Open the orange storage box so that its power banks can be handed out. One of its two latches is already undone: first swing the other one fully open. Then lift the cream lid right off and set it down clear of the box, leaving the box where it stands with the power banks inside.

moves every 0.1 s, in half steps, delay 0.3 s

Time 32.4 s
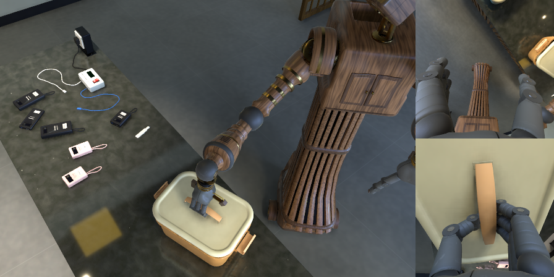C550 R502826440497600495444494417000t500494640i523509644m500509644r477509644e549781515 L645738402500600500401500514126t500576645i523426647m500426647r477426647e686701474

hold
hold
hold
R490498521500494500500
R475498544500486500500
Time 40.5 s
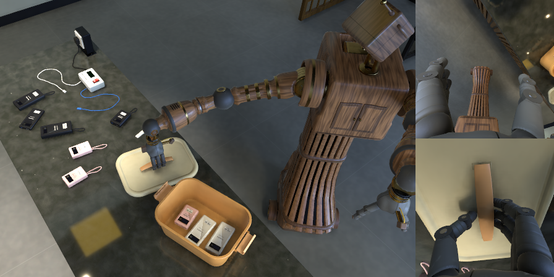C550 R447868524502600495543495410029t500475645i523521647m500521647r477521647e524798561 L645778402500600500401500514126t500576645i523426647m500426647r477426647e686740475

Rm500503500r500503500
R500504502t500491500i500505500m500505500r500506500
R500500502t500492500r500504500
R500492500t500492500i500506500m500506500r500506500
R503470494t500496500i500504500m500504500
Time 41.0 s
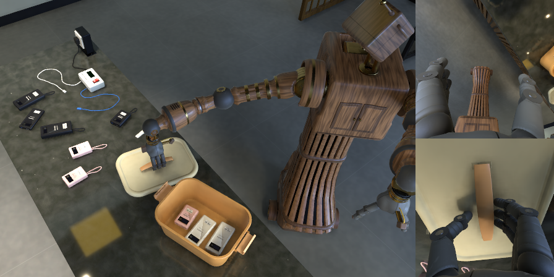C550 R447868524502600495543495410041t500467645i523525647m500526647r477525647e524798561 L645778402500600500401500514126t500576645i523426647m500426647r477426647e686740475

R505444486t500501500i500506500m500506500r500506500
R506426484t500504500
R506420482t500501500i500506500m500506500r500506500
R506418482r500504500
R506418482t500498500i500504500m500504500r500504500
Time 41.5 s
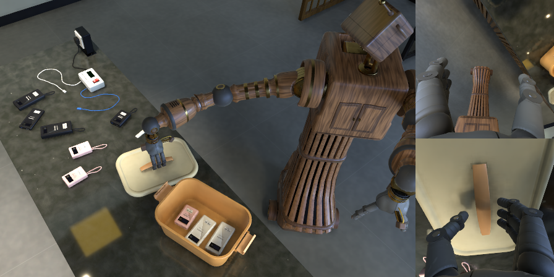C550 R448860522502600495543495410056t500460645i523533647m500533647r477533647e522792564 L645778402500600500401500514126t500576645i523426647m500426647r477426647e686740475

R504428484i500503500m500503500
R503446490
R503472494
R500490498
hold
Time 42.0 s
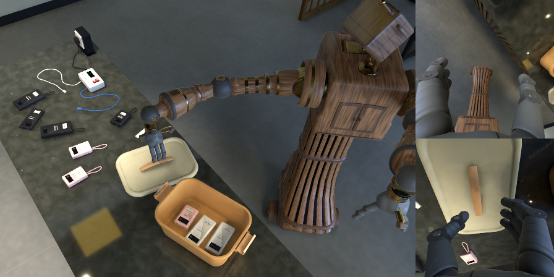C550 R449841518502600495543495410060t500460645i523538647m500538647r477538647e521785564 L645778402500600500401500514126t500576645i523426647m500426647r477426647e686740475

hold
hold
hold
hold
hold
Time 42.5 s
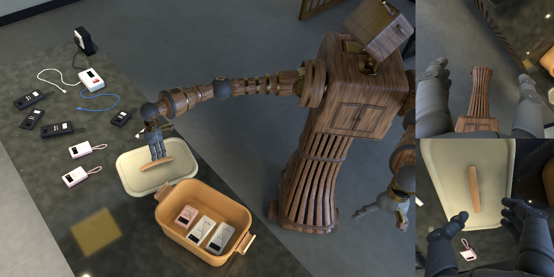C550 R449837517503600495543495410062t500460645i523539647m500539647r477538647e521785563 L645778402500600500401500514126t500576645i523426647m500426647r477426647e686740475

hold
hold
hold
hold
hold
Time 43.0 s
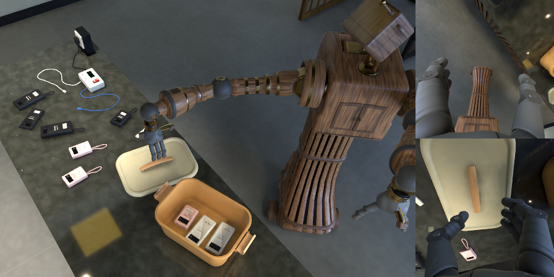C550 R449837517502600495543495410062t500460645i523539647m500539647r477538647e521785563 L645778402500600500401500514126t500576645i523426647m500426647r477426647e686740475

hold
hold
hold
hold
hold
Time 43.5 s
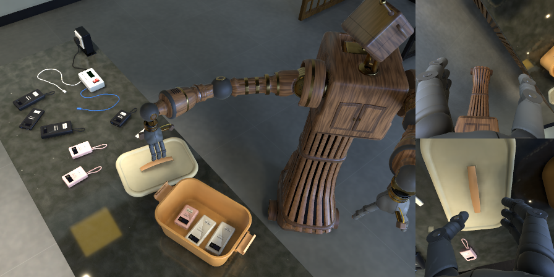C550 R449837517502600495543495410062t500460645i523539647m500539647r477538647e521785563 L645778402500600500401500514126t500576645i523426647m500426647r477426647e686740475

done
